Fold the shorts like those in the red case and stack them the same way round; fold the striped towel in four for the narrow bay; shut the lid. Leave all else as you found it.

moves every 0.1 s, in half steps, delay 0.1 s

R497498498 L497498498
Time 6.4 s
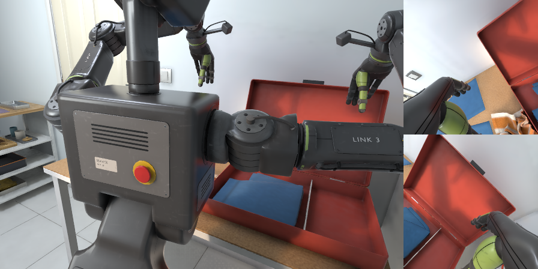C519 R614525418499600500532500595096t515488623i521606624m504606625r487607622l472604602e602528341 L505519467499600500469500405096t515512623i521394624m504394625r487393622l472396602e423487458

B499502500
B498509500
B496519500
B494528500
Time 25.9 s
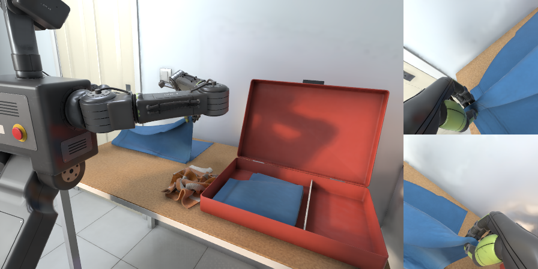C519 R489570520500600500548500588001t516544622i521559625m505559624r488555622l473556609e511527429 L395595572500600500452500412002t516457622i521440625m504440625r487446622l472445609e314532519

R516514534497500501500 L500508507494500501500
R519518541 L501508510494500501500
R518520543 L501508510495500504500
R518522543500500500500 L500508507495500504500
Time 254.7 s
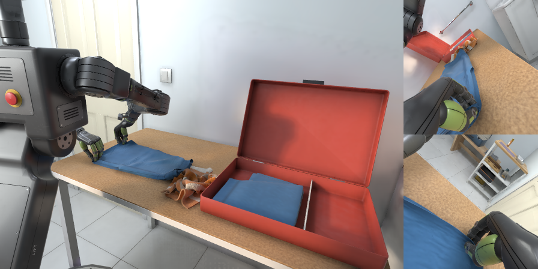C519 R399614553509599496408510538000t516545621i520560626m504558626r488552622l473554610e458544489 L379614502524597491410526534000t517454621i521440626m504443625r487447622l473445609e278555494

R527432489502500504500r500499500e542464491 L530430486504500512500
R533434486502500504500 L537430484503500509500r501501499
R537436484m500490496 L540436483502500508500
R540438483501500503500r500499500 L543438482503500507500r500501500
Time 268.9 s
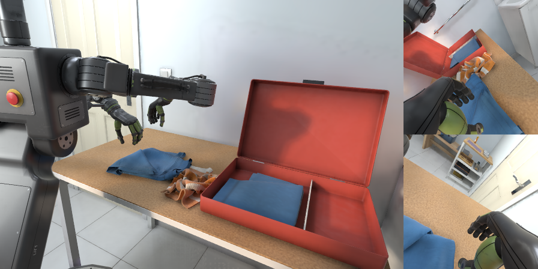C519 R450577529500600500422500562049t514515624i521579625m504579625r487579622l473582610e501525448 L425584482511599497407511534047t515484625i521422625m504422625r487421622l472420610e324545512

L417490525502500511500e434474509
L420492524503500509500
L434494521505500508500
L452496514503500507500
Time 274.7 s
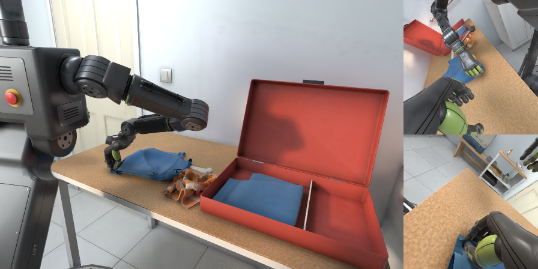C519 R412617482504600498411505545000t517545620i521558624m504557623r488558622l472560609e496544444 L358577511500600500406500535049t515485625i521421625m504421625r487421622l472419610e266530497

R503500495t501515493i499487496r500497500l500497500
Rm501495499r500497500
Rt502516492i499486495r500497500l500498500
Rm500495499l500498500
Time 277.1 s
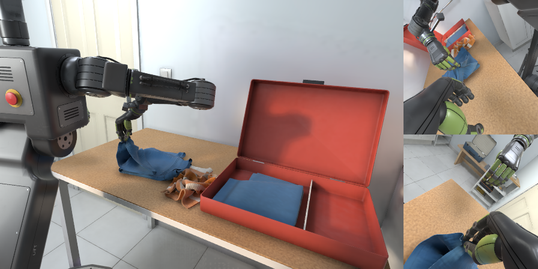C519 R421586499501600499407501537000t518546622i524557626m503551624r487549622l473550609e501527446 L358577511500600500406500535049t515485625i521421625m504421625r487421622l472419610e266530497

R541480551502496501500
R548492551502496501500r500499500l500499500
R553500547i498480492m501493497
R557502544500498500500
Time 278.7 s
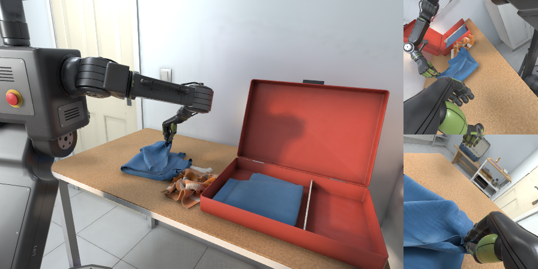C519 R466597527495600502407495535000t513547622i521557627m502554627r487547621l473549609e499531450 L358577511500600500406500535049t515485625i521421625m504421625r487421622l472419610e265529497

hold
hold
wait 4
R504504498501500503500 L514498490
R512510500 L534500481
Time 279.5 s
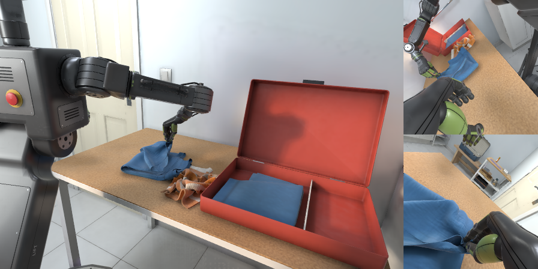C519 R466598527496600502407495535000t513547622i521557627m502554627r487547621l473549609e499531450 L358577511500600500406500535049t515485625i521421625m504421625r487421622l472419610e265529497

R519516503501502503500 L556504472499498497500
R526520505501502503500 L572506466498496496500
R527522503502502504500 L576508464498498496500
R523522501 L577510462499498494500
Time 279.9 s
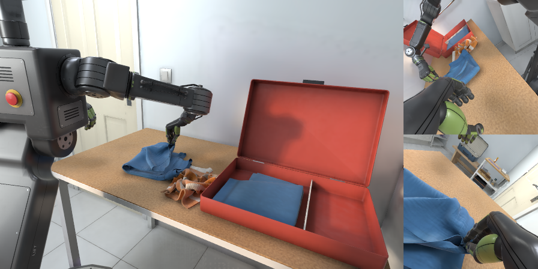C519 R470601528493600502407493536000t513547622i521556627m502554627r487547621l473549609e498533451 L369578506501600499406502534049t515485625i521421625m504421625r487421622l472419610e273532502

R522518500502500504500 L577510462
R517516499502502504500 L576510461499496494500e568514528
R514516500 L575510463499494494500
R513514499502502501500 L573510464501494496500
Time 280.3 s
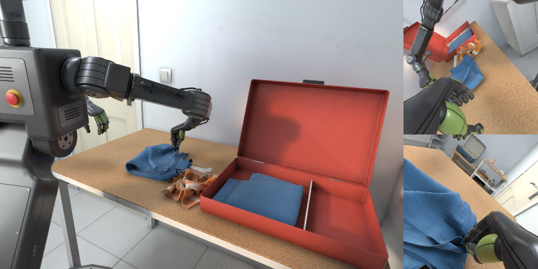C519 R475606528490599504408489537000t513547622i521556627m502554627r487547621l473549609e497536451 L386580498504600498405505532049t515485625i521421625m504421625r487421622l472419610e287536509

R513514499 L573512464501494496500
R513512499501500503500 L575512463499494494500
R510510499501502503500 L576514461499494494500
R508508498 L571514465499494494500
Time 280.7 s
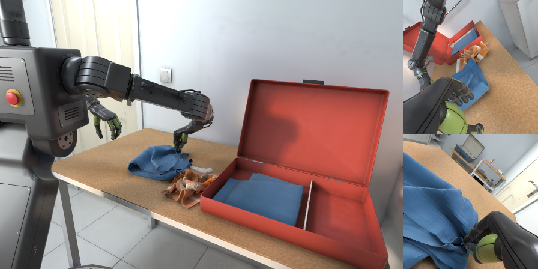C519 R478609528489599505408488537000t513547622i521556627m502554627r487547621l473549609e496538452 L401583491507600498404507528049t515485625i521421625m504421625r487421622l472419610e303541512

R505506496502502501500 L556514470499494497500
R502504497 L539510477499496497500
L519502489
hold
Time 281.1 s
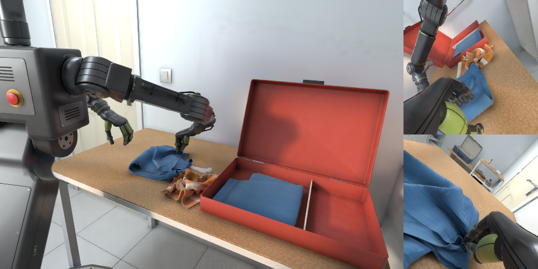C519 R480612528487599506409486538000t513547622i521556627m502554627r487547621l473549609e495539452 L416586484509600497403510524049t515485625i521421625m504421625r487421622l472419610e316546512

hold
hold
hold
hold
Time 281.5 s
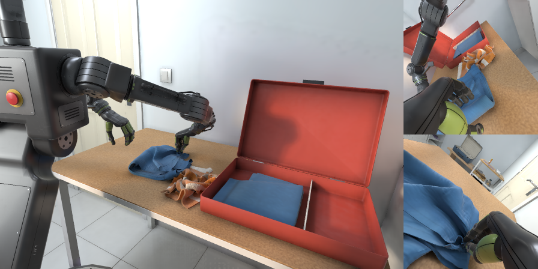C519 R480612528487599506409486538000t513547622i521556627m502554627r487547621l473549609e495540453 L417586484510599497403510524049t515485625i521421625m504421625r487421622l472419610e316547511

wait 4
R494498501
R488498507500498500500 B499498497
R480496513500496500500 B499496494
R472496517500496500500 B498493491
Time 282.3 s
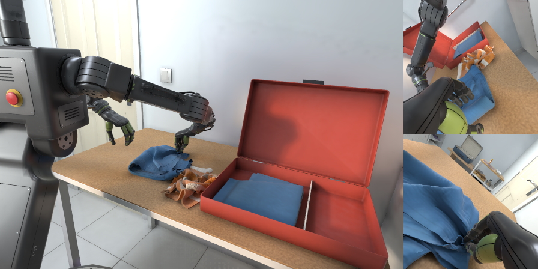C519 R480612528487599505409486538000t513547622i521556627m502554627r487547621l473549609e495540453 L418586484510599497404510524049t515485625i521421625m504421625r487421622l472419610e317547511

R464498522500496500500 B498491488
R457498529500494500500 B497490485
R449498534500492500500 B496488482
R442496538501492498500e476502544 B496487481
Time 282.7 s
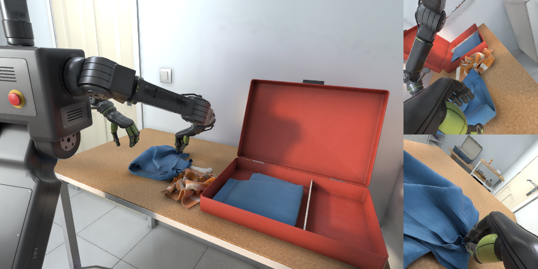C519 R480612529487599505409486538000t513547622i521556627m502554627r487547621l473549609e497541452 L423586481510599497404510527049t515485625i521421625m504421625r487421622l472419610e323547512

R440496540503492499500e472502546 B496486480
R439496542502492501500e468506549 B496486479
R437496542500492500500 B495485478
R438498541501492498500 B495485478
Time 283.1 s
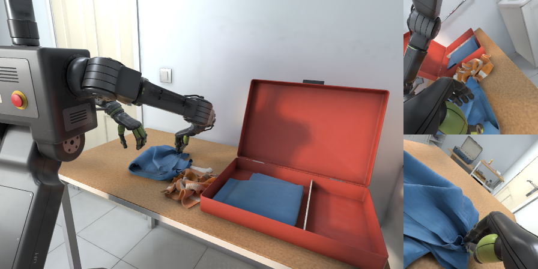C519 R479612529487599505408486538000t513547622i521556627m502554627r487547621l473549609e498542452 L433586474510599496406510534049t515485625i521421625m504421625r487421622l472419610e335547512

R440496540501492498500 B496486479
R444496538500492500500 B496487481
R448496535500494500500 B496488483
R453498531501494498500 B497489484
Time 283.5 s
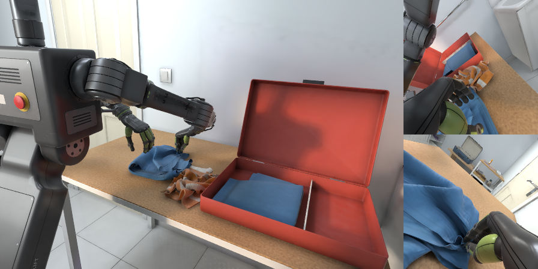C519 R480612528487599505408486538000t513547622i521556627m502554627r487547621l473549609e499544451 L442586467509599496409510540049t515485625i521421625m504421625r487421622l472419610e346547511

R463498524501496498500 B498491487
R472498517500496500500 B498493490
R481496511 B498496493
R490496505
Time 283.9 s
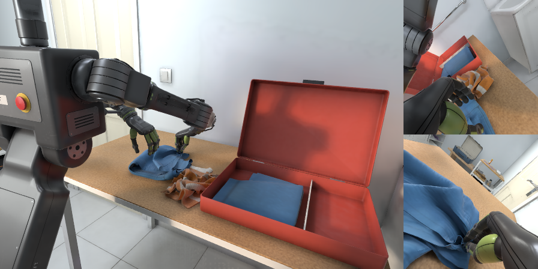C519 R480612528487599505409486538000t513547622i521556627m502554627r487547621l473549609e498544450 L447586463509599495410510543049t515485625i521421625m504421625r487421622l472419610e354547510

hold
R496498499
hold
hold
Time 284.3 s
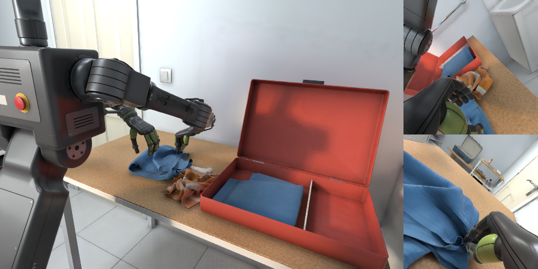C519 R480612528487599505409486538000t513547622i521556627m502554627r487547621l473549609e498544450 L447586462509599495410510543049t515485625i521421625m504421625r487421622l472419610e354547510

hold
hold
hold
R498496499501498498500 L503506509499500497500
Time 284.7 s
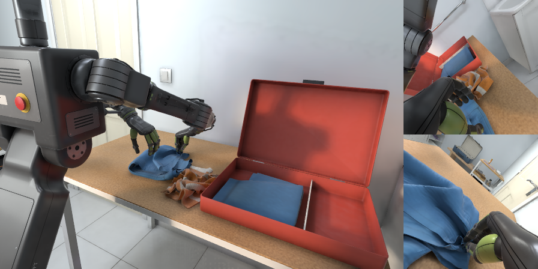C519 R480612528487599505409486538000t513547622i521556627m502554627r487547621l473549609e498544450 L447586462509599495410510543049t515485625i521421625m504421625r487421622l472419610e355547510

R498494499504496498500 L511516519498498496500i500501500m500501500
R500494500507494497500 L519526529497496493500
R503494499508492495500 L526532536498496492500t500499500r500501500l500501500
R503494499509490494500 L526536541497496491500m500501500
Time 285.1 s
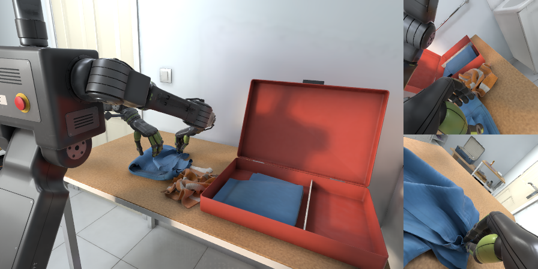C519 R480611528488599508407486535000t513547622i521556627m502554627r487547621l473549609e498544450 L451591467513599494410514541048t515485625i521422625m504422625r487421622l472419610e354549509

R503494499509490494500 L526538541495496490500r500502500l500502500
R503494499512488493500 L523542539496496488500t500495500i500503500m500501500
R504496501513484492500 L520544535496494488500t500499500i500501500
R506500499514482490500 L515548529496494488500
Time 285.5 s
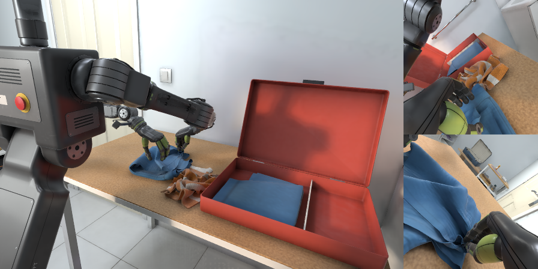C519 R482611529492599515404489525000t513547622i521556627m502554627r487547621l473549609e499544449 L457600476521597491410522538044t515482625i521423625m504423625r487423622l472421610e353553507

R506504499515480488500 L509548523496494488500
R506506499514484490500 L503538514497496491500
R503506499510488492500 L498526506499496494500
L499520502
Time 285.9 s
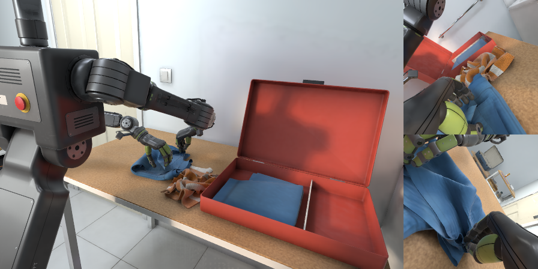C519 R483612529497597524401494512000t513547622i521556627m502554627r487547621l473549609e499544449 L460609480528595489411530534045t515483625i521423625m504423625r487423622l472421610e352559503

R498500499501498498500 L498518499
R498498499 L498512499
L496506495
L495504490
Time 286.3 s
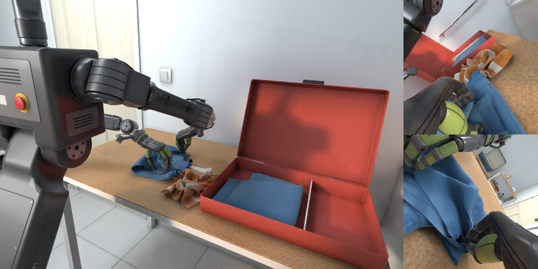C519 R483612529498597525401495510000t513547622i521556627m502554627r487547621l473549609e499544449 L460612481529595490411530533045t515483624i521423625m504423625r487423622l472421610e351561502

L493504481
L490504475
L490504472498500499500
L489502469t504502500
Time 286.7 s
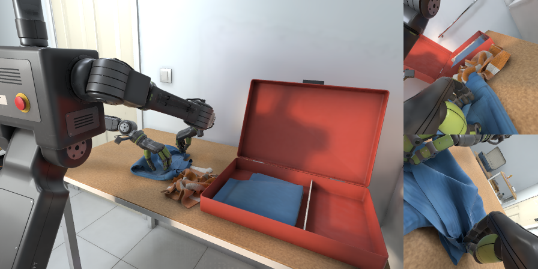C519 R483612530498597525401495510000t513547622i521556627m502554627r487547621l473549609e499544449 L459612478529595490411530534044t511482624i521423625m504423625r487423622l472421610e351562501

L490502472t505502501e495504497
L491502480t506503501
Lt507503501
hold
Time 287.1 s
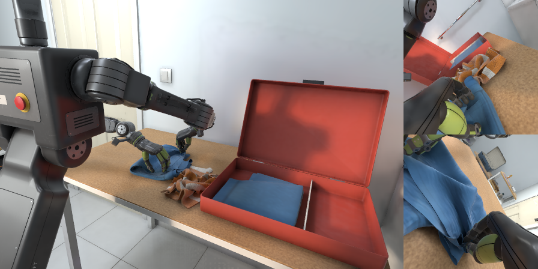C519 R484612530498597525401495510000t513547622i521556627m502554627r487547621l473549609e499544449 L458612474529595490411531534044t512482624i521423625m504423625r487423622l472421610e350563501

Lt508503500
hold
Lt508504500
hold
Lt503503501
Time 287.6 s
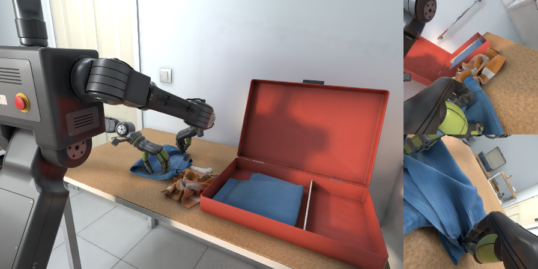C519 R484612529498597525401495510000t513547622i521556627m502554627r487547621l473549609e499544449 L458612474529595489411531534045t518483624i521423625m504423625r487423622l472421610e350563501

Lt501503501
hold
Lt500503500
Lt499503500
R498498496
R497502486 Lt499504500
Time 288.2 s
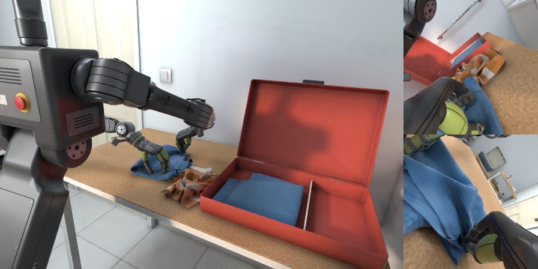C519 R484612530498597525401495510000t513547622i521556627m502554627r487547621l473549609e499544449 L458612473529595489411531533045t518483624i521423625m504423625r487423622l472421610e350563501

R497504479t505521490i498480492 Lt498504500
R495502485t504511494i499487494m502494496r500504500l499504500
Rt503496501i501497498m502502498r500507500l499508500
Rt503487502i502503499m502505498r500511500l499510500 Lt498503501
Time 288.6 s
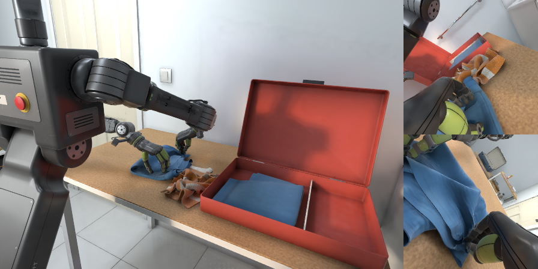C519 R483613527498597525401495510000t512547622i519557627m502555627r487548621l472550609e501545446 L458612473529595489411531533045t517483624i521423625m504423625r487423622l472421610e350563501

Rt502485503m502505499r500510500l500507500
Rt502487502i499504499l500506500 Lt498503501
Rt501495501i499502500l501503500 Lt497504500
Rt500500501
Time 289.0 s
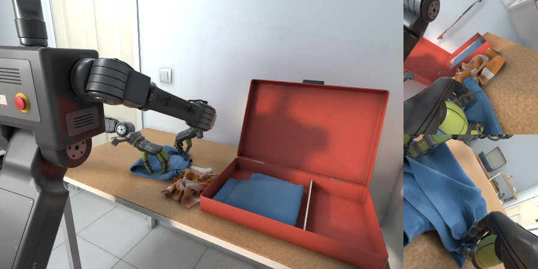C519 R483613527498597525401495510012t515533624i521560625m504560625r487559621l472560609e501545446 L458612473529595489411531533045t516483625i521423625m504423625r487423622l472421610e350563501

Rt500497500i500504500m500504500r500505500l500505500
Rm499505500l500505500
Rm499505500 Lt497504500
Rt500499500m500502500
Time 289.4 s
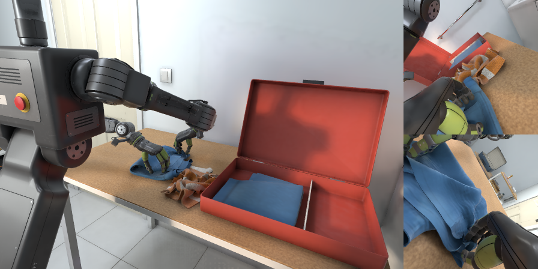C519 R483613527498597525401495510020t515529625i521564625m504564625r487564621l473566609e501545446 L458612473529595489411531533045t516483625i521423625m504423625r487423622l472421610e350563501

Rt500495500i500505500m500504500r500505500l500505500
hold
Lt497503500
hold
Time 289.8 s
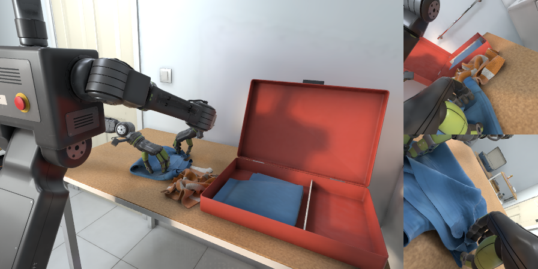C519 R483613527498597525401495510028t515525625i521568625m504569625r487569621l473571609e501545446 L458612473529595489411531533045t515483625i521423625m504423625r487423622l472421610e350563501

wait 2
R498490499496502499500t500499500i500502500m500502500r500502500l500502500
R498480499493506500500t500496500i500504500m500504500r500504500l500504500
R497470501487510501500
R497464501484514502500t500495500i500505500m500505500r500505500l500505500 Lt497503499
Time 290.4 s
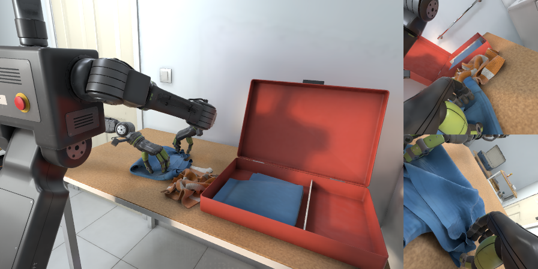C519 R483611527498597523401495512033t515523624i521571625m504571625r487572621l473573609e501544446 L458612473529595489411531533045t515483625i521423625m504423625r487423622l472421610e350563501

R497460501484518502500
R497458498483520503500t500495500i500505500m500505500r500505500l500505500e509474504
R493458496485520505500r500503500e512474500
R492458495485520505500t500496500i500503500m500503500r500503500l500503500
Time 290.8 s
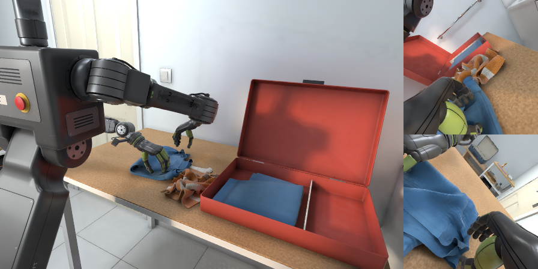C519 R483603527498600510404495527045t515517624i521577625m504577625r487578621l473580609e503539447 L458612473529595489411531533045t514483624i521423625m504423625r487423622l472421610e350563501

R491466492488518504500 Lt499503501
R490474493492514505500
hold
R497494498
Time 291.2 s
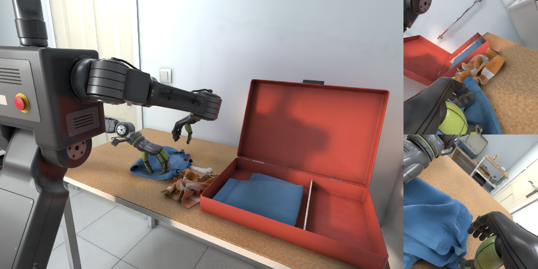C519 R481596525495600502408495538050t515514624i521579625m504579625r487580621l473582609e506535446 L458612473529595489411531533045t514483624i521423625m504423625r487423622l472421610e350563501

hold
hold
L497492501502500504500t500503501
L498480503503500507500
L499466509505500510500
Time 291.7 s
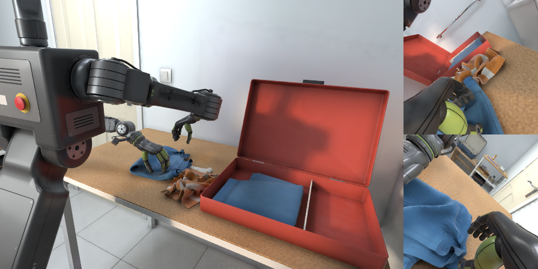C519 R481596525495600502408495538050t515514624i521579625m504579625r487580621l473582610e506535445 L458611473527596490410529533047t514485625i521423625m504423625r487423622l472421610e350563501

L501460517508500517500t501499500
L504464527507500522500t501497499
L505476532507500522500
L506484538507500522500
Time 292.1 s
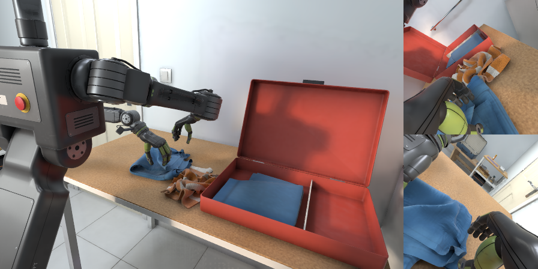C519 R481596525495600502408495538050t515514624i521579625m504579625r487580621l473582610e506535445 L458605478514599495407515534046t515484625i521423625m504423625r487423622l472421610e355556505

L507488540507502519500
L504490534506502513500
L501492524503500509500
L500494512
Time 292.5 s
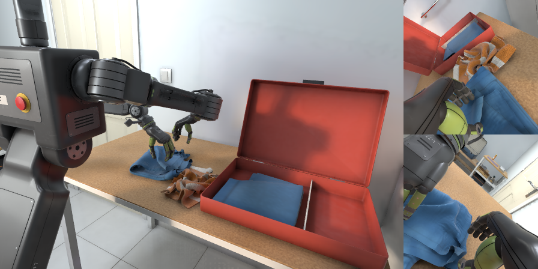C519 R481597525495600502408494538050t515514624i521579625m504579625r487580621l473582610e506535445 L459603487501600499407502536045t515483624i521423625m504423625r487423622l472421610e362549507

hold
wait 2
L497500501
hold
L496500499
